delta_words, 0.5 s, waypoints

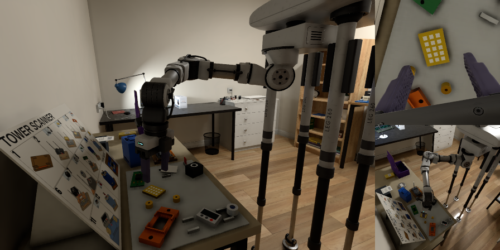R -101 265 507, -8 100 5, 55 0 84, 67. Base. Camera 1160, -1 24 97, 100 3 0

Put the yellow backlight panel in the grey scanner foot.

R down 7 near 4 ccw 1 B500500500
